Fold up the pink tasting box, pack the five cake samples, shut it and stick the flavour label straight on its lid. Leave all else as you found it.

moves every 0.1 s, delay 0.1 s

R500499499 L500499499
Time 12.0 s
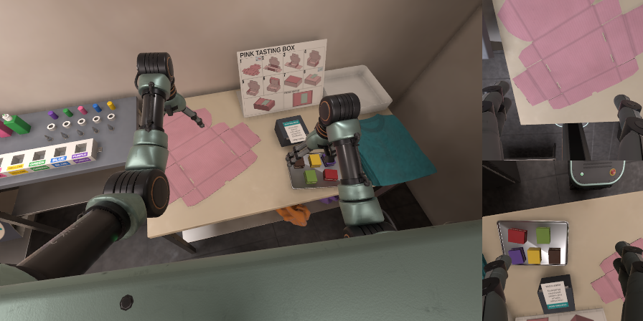C561 R557658340500600500401500488126t500425646i512574647m488574647e569626265 L446650367500600500599500513126t500575645i512426647m488426647e447604288

hold
hold
hold
hold
L499499498
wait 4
B500498505
B499494519
B498489537
B498485551
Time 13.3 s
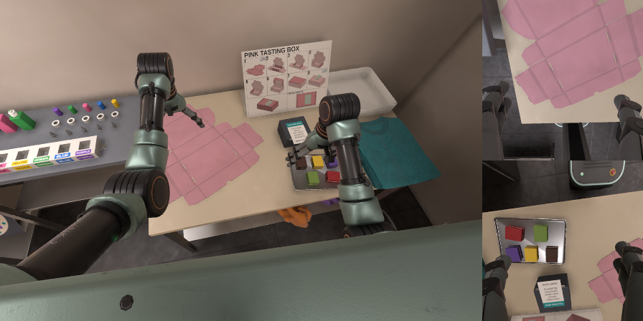C561 R557658339500600500401500488126t500425646i512574647m488574647e569626264 L446650367500600500599500513126t500575645i512426647m488426647e448604288

B498481562
B498480566
B498481563
B498483557
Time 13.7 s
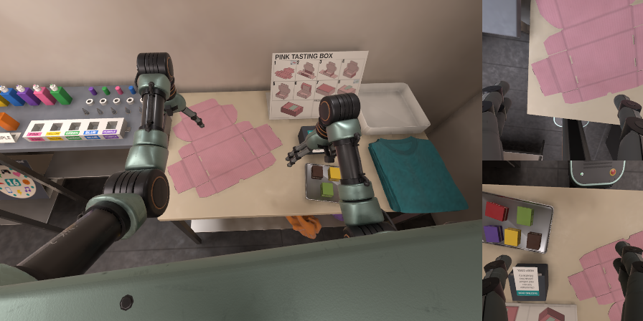C561 R557658340500600500401500488126t500425646i512574647m488574647e569626264 L446650367500600500599500513126t500575645i512426647m488426647e448604289

B499488542
B499493524
hold
hold
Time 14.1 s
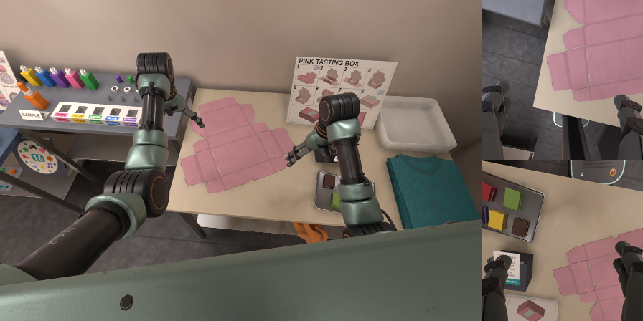C561 R557658340500600500401500488126t500425646i512574647m488574647e568626265 L446650367500600500599500513126t500575645i512426647m488426647e447604288

hold
R492493519504498503500t500508500i500492500m500492500 L500496502501516501500t500492500i500509500m500509500 B500500501
R485488539508495506500t500512500i500488500m500488500 L502493505501532503500t500488500i500512500m500512500
R481484550510494507500t500511500i500489500m500489500 L503491508501540504500t500489500i500511500m500511500
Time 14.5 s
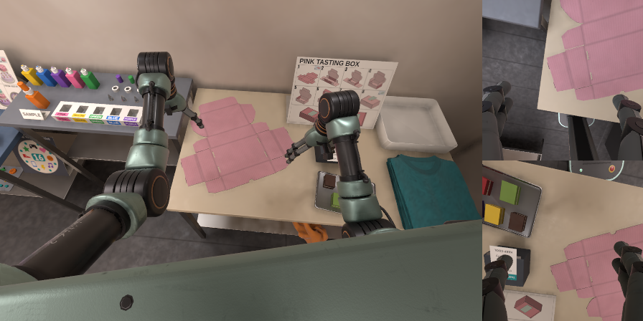C561 R555656345497600503401498486123t500429646i512569647m488569647e568626267 L446649368499600501600501498123t500571646i512431647m488431647e448604289

R481485549510494507500t500509499i500490499m500490499 L503491508501541504500t500491499i500511499m500511499
R481484549510494507500t500507500i500489500m500489500 L503491507501541503500t500493500i500511500m500511500
R481485546510495507500t500506500i500489500m500489500 L502490506502539503500t500494500i500511500m500511500
R481484547510495508500t500506500i500488500m500488500 L502490505502540503500t500494500i500512500m500512500
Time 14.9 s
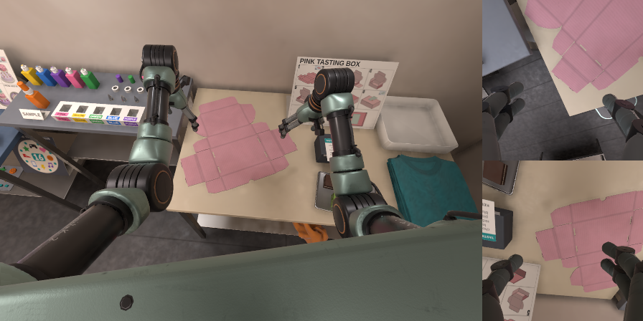C561 R547650366486598516403490476097t500441646i512555647m488555647e564621280 L447646371495600504582506443097t500559646i512445647m488445647e450601289

R482485547510495507500t500507500i500489498m500489498 L502491505501540504500t500493500i500512500m500512500
R482484549511494507500t500507499i500489493m500489493 L502491507502541504500t500493500i500512500m500512500
R481485549511494507500t500508499i500488487m500488487 L503491507502541502500t500492500i500505500m500505500
R481485548510494508500t500508498i500488486m500488486 L502491506503540501500t500491500i500505500m500505500
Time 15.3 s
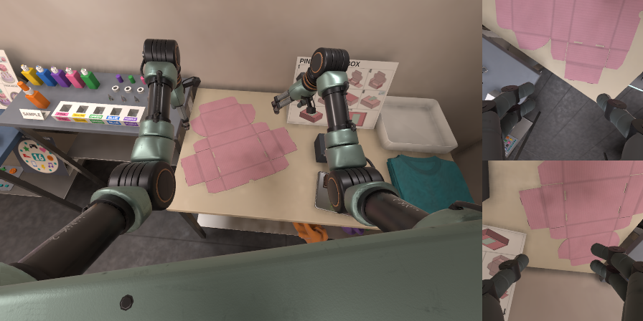C561 R540645385476594526406485468078t500448646i512543645m488543645e561613293 L448642374494599509543511411079t500552646i512457647m488457647e451600290

R481485547510495508500t500509494i500496493m500496493 L501491506503540501500t500491500
R481484548511495507500t500509491i500496495m500496495 L501492506504541500500t500501500i500501500m500501500
R483486543510495506500t500511488 L502491507504539499500t500495499i500507499m500507499
R489490528507497504500t500511493i500499499m500499499 L501490507504540499500t500497500i500501500m500501500
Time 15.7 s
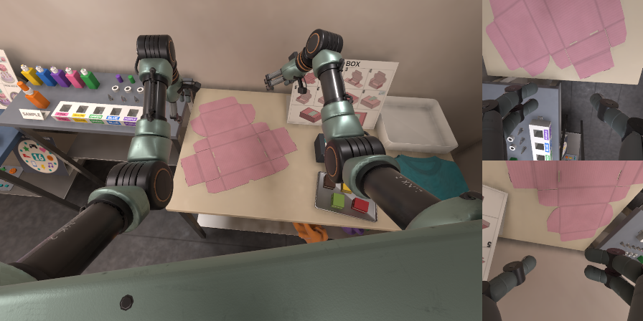C561 R531639408463585537412480457054t500460639i512532632m488532632e558601305 L450639378501599516480516403067t500545646i512461647m488461647e450600290

R496496509t500510500i500494498m500494498 L501491507504540499500
Rt500498501i500499500m500499500 L501491506504540499500t500495500i500502500m500502500
Rt500499496 L501491505504540499500t500498500i500499500m500499500
Rt500500496i500500499m500500499 L502490506504540499500i500499500
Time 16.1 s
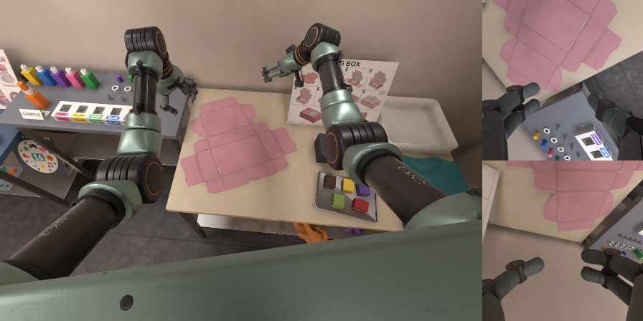C561 R529637413460582540413480455043t500468635i512528630m488528630e557595310 L451635381512598518430521431059t500540646i512464646m488464646e446598292

Rt500507497i500495498m500495498 L501491507503537499500
Rt500501498i500501500m500501500 L500494504502523500500
L500497501501509500500
Rt500497499i500504501m500504501
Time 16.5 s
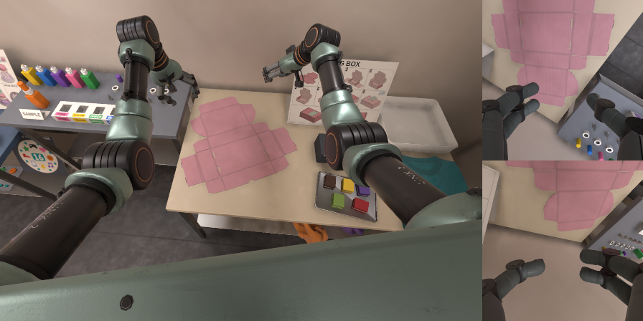C561 R529637413460582540413480455039t500471630i512527630m488527630e557596309 L451633384520597514409524467060t500539646i512463647m488463646e442592297

hold
L500499497
hold
R500498498
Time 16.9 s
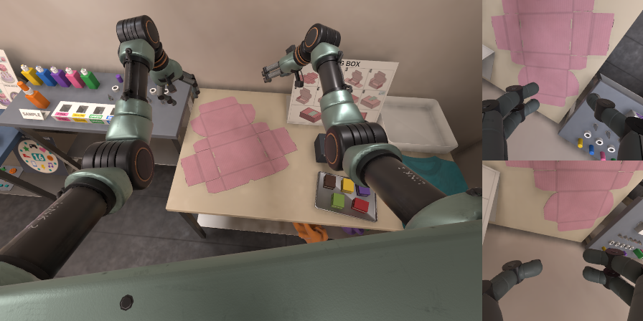C561 R529637413460582540413480455045t500469630i512530630m488530630e557596310 L451633384520597514408524468060t500539646i512462647m488463646e442592297

hold
R500498497
hold
hold
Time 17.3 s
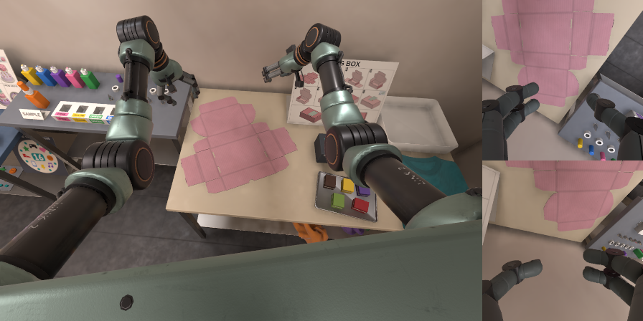C561 R529637413460582540413480455045t500469630i512530630m488530630e557596309 L451633384520597514408524468060t500539646i512462647m488463646e442592297

hold
R500500498 L500500498
R499503498e500500503 L500503498e499502501
R499508498e500506503 L500509498e499508502
R499514498e500512503 L499514499e499513502
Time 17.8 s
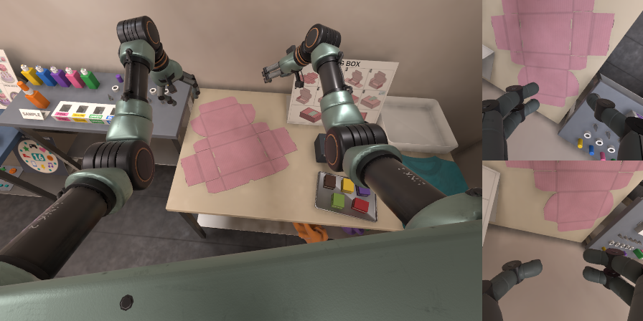C561 R529637413460582540413480455045t500469630i512530630m488530630e557596309 L452633384520597514408524468060t500539646i512462647m488463646e442592297

R500518499e500515503 L499518499e499516502
R500522499e500517502 L499523499e499519501
R500525498e500518502 L500526498e499521501
R500523498e500518502 L500522498e499519501
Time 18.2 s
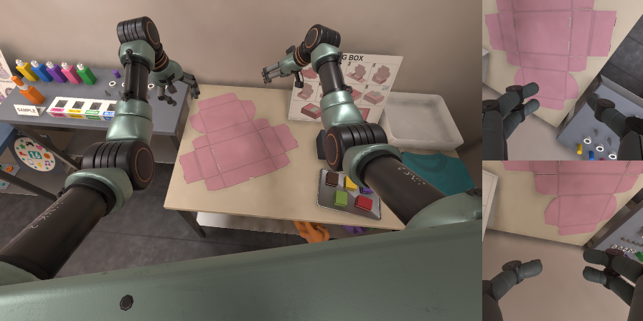C561 R529637413460582540413480455045t500469630i512530630m488530630e557597309 L451633384520597514408524468060t500539646i512462647m488463646e442594297

R500520498e500518502 L500520498e499519502
R500519498e500518503 L500519498e499519502
R500519498e500517503 L500520498e499519502
R500521498e499517503 L500521499e499518502
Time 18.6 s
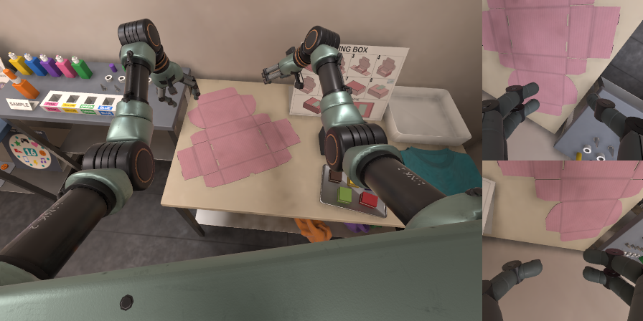C561 R529638413460582540413480455045t500469630i512530630m488530630e557596309 L451634384520597514408524468060t500539646i512462647m488463646e442593297

R499519499e499517503 L500520499e499518502
R499519499e499518503 L500519498e499519502
R499520498e500519502 L499520498e499520501
R500521498e500519502 L499521498e499519501
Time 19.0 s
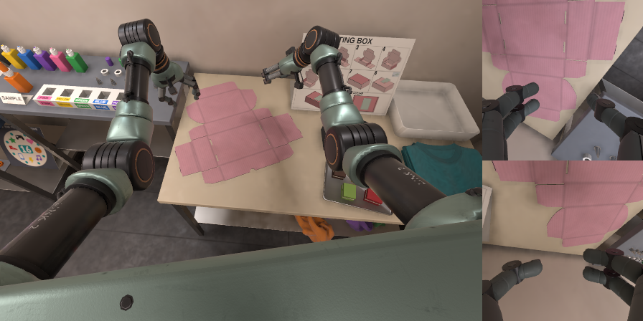C561 R529638413460582540413480455045t500469630i512530630m488530630e557596309 L451634384520597514408524468060t500539646i512462647m488463646e442593297

R500519498e500518502 L500520499e499519502
R500520498e500518502 L500521499e499519502
R500519498e500518502 L500519499e499519502
R500520499e500517502 L499519498e499519501
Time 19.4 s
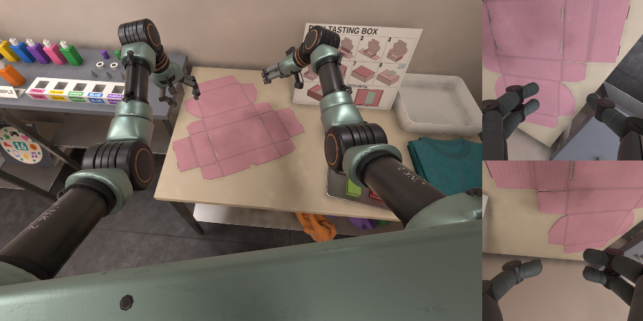C561 R529638413460582540413480455045t500469630i512530630m488530630e557596309 L451635384520597514408524468060t500539646i512462647m488463646e442593297

R500520499e500518503 L500520498e499520501
R500520498e500519502 L500521498e499520501
R500520498e500519502 L500520499e499519502
R500520498e500519502 L500519499e499519502
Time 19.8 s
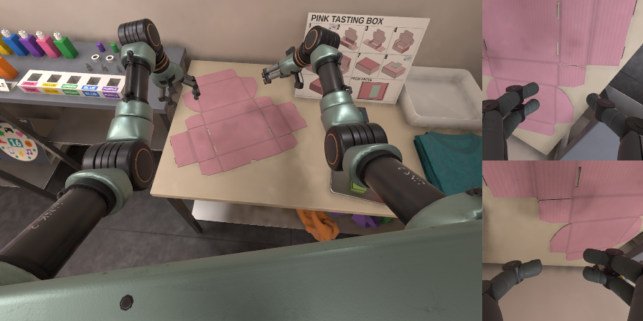C561 R529638413460582540413480455045t500469630i512530630m488530630e557596309 L451634384520597514408524468060t500539646i512462647m488463646e442593297

R500516499e500518503 L500516499e499518502
R499510499e500514503 L500511498e499515502
R499506498e500507502 L500506498e499508502
hold
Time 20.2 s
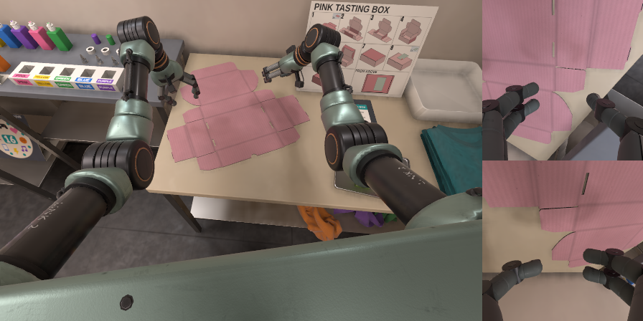C561 R529637413460582540413480455045t500469630i512530630m488530630e557596310 L451633384520597514408524468060t500539646i512462647m488463646e442592297

hold
hold
hold
hold
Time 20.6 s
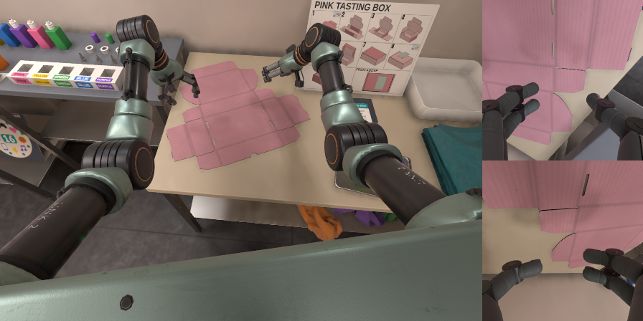C561 R529637413460582540413480455045t500469630i512530630m488530630e557596310 L452633384520597514408524468060t500539646i512462647m488463646e442592297

R501516499500499500500 L500517499
R502533500 L501533499501500500500
R503540500 L501540499
R502535500 L501536499
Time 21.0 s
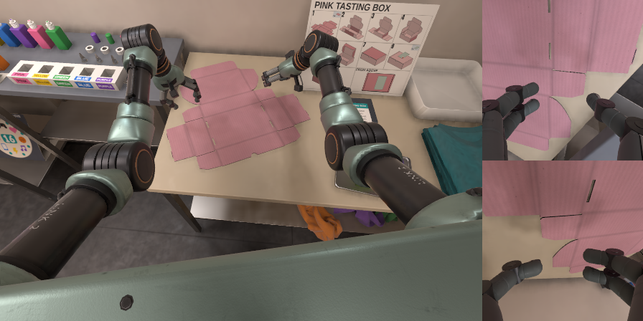C561 R529641413459582540414480454045t500469630i512530630m488530630e557595310 L452637384520597514408524468060t500539646i512462647m488463646e442594297

R500530498 L501531498
R499524497 L501524498
R500517497 L500517498
R500511498 L500511498
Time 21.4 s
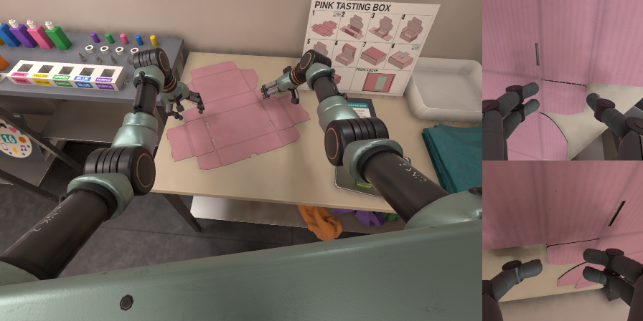C561 R530657413459582540414479454045t500469630i512530630m488530630e556593311 L452653384520597515408524468060t500539646i512462647m488463646e442595295

L500505498
R499502497
hold
R499502497t500499501
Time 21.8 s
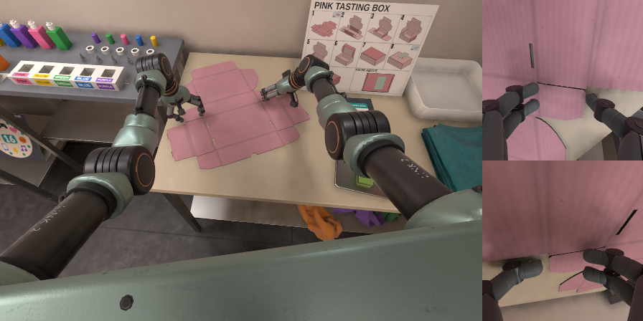C561 R530660414460582540414480454044t500469629i512530630m488530630e556590314 L452655385520597515408524468059t500538645i512462647m488463646e442595296

hold
R499502496499500501500 Lt500502501
R498502492t500498501 L505503496
R497502487 L508503493
R499502480497502500500t500499501 L510503491500502499500t500502501
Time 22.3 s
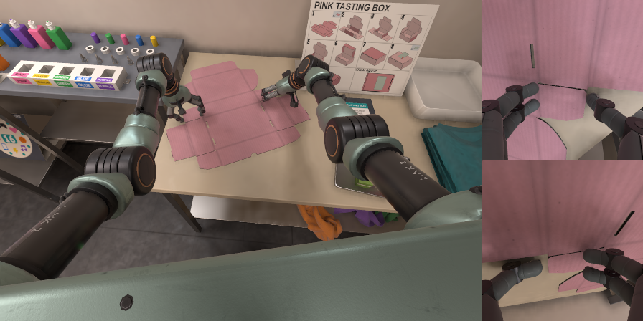C561 R530660413460582540414480454045t500468629i512530630m488530630e556592312 L453655384519597515408523468059t500539645i512462647m488463646e442595296

R503502476496504500500 L508503490500505499500
R506502474495506499500 L506503491500506498500
R507502473494508499500 L504503492499507498500t500501500
R507502471493508499500 L504503491499507499500
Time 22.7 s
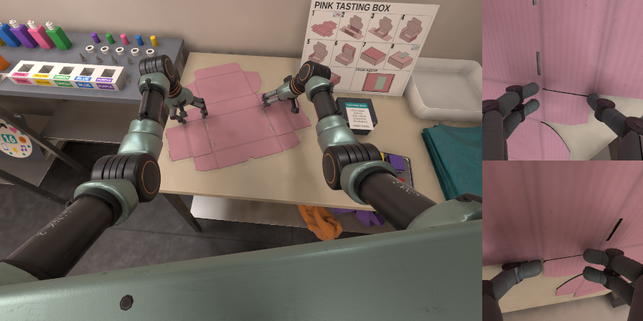C561 R531660404463584539411479460045t500468629i512530630m488530630e557604303 L455655382520597515406523474060t500540646i512462647m488463646e444598294

R507502471493507499500t500499501 L504503491499507499500
R507502472493507499500 L505503490500507499500
R506502472493507499500 L504503490500507498500
R506502473493507499500 L504503490499507498500
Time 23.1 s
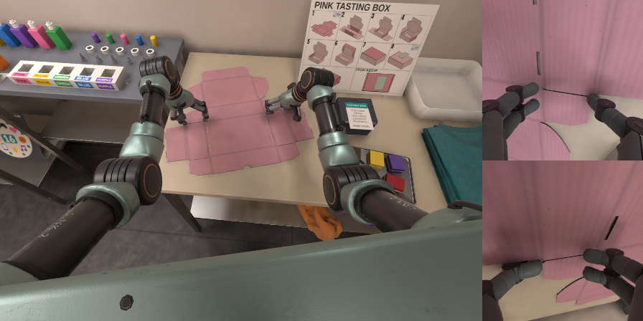C561 R534660393469588535407478472045t500468629i512530630m488530630e558612294 L456655379521597512404523484060t500540645i512462647m488463646e444599292

R505502474493507500500 L504503490499506499500
R505502474493506500500 L505503489499506499500
R505502473493506500500 L505503488499506499500
R505502473493506500500t500499501 L504503488499505499500t500500501
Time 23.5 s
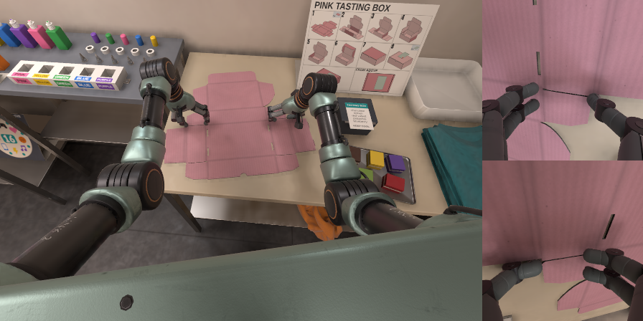C561 R536660383473591530404477482045t500469629i512530630m488530630e559617288 L458655376523597510403523493060t500540645i512462647m488463646e445601291

R505502475493506500500t500499502 L504503487499505499500
R504502475493505500500 L504503487499505499500
R504502475493505500500t500498502 L505503486499504499500t500501500
R504502475493504500500 L504503486499504499500
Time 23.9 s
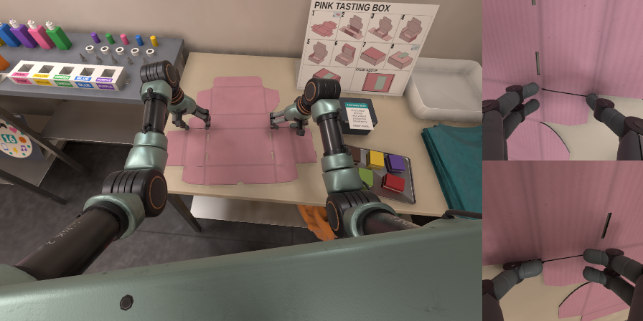C561 R538660374475594524403476491044t500469630i512530630m488530630e561620282 L459655372523597508403523500059t500539646i512462647m488463646e446604288

R503502476493504500500 L504503486499504498500
R503502477493504500500 L503503486499503498500
R502502478493504501500 L503503486499503499500
R502502482495502501500t500497501 L503503487
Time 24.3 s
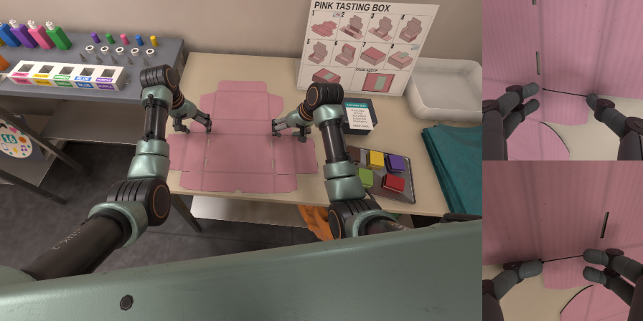C561 R539660365476596517403476499044t500469630i512530630m488530630e562622278 L460655368524597507403524505059t500539645i512462647m488463646e448607285

R502502485496501500500 L502503489499501499500
R501502487496501500500 L502503490499501499500
R500502488496502501500 L501503490
R500502489496501501500 L501503490499501499500t500502500
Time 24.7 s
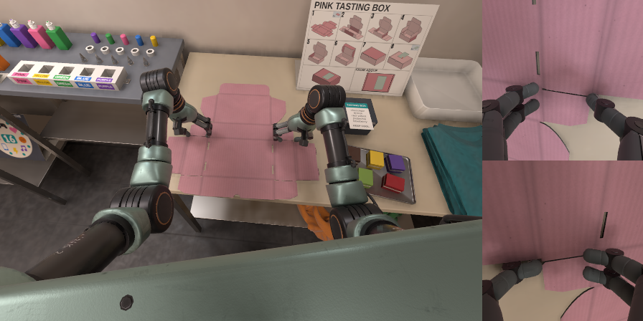C561 R539660360477596513403476502045t500468630i512530630m488530630e562623276 L461655364524597506403523508059t500539645i512462647m488463646e449610282

R501501489497501501500 L501502490
R501498491497501500500 L501499492
R501494492497501500500 L501495494t500502501
R498486495498502502500 L500487499498497498500
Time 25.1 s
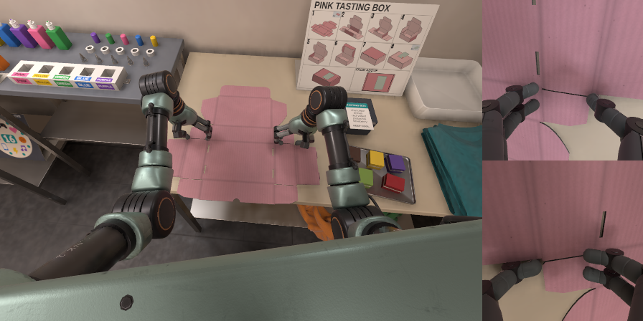C561 R540659356477597509403476504046t500467630i512530630m488530630e563624274 L461655361524597505403523508060t500540645i512462647m488463646e450612279

R493480494499503504500t500501499 L499482503497492498500
R480482484498506508500t500502499 L500486504493481497500t500499500
R467488473496509512500 L502493503490471496500
R458491465495511515500 L503496502488465495500
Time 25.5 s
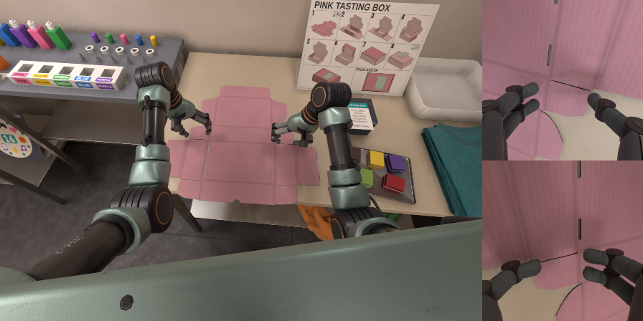C561 R534653351469595508406468511046t500468630i512530630m488530630e563624273 L461650362526596503404527488061t500540646i512462647m488463646e449610282

R455492463495512517500 L504498501487464495500
R454492462495512517500 L504499502487463494500
R455493463495512517500 L504500502487463494500
R454493462495512520500 L504499502487462494500
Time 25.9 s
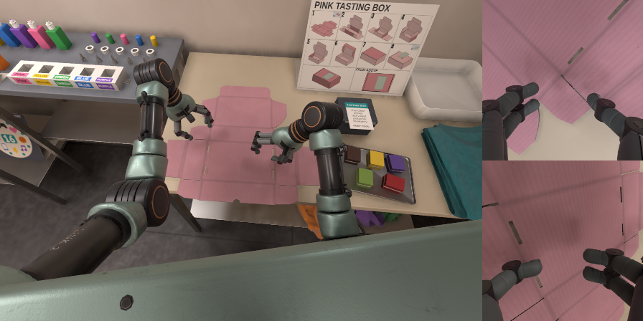C561 R515650337449586509419449529045t500468630i512530630m488530630e555628260 L463650364533595501427526437060t500540646i512462647m488463646e447608284

R457494464495511523500 L504499502486462495500
R474496477496507516500 L504499501486463495500
R492498492 L505499501487463495500
L505500502487462494500
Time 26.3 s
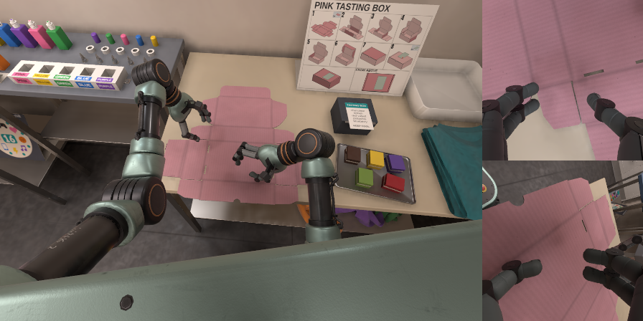C560 R501647325431572512438434543045t500468630i512530630m488530630e546629243 L465649365539592502473513405060t500540646i512462647m488463646e446607286

L504500502488466495500
L502499501492479497500
hold
hold
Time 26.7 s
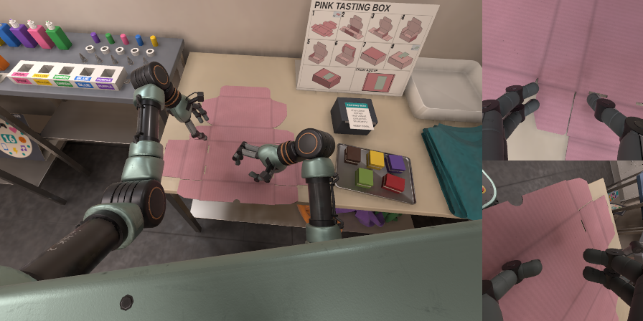C561 R501647325431572512438434543045t500468630i512530630m488530630e546629242 L467649366543590505512500401060t500540646i512462647m488463646e445608284

L500499499501500500500
hold
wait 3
L501499498
R499500499
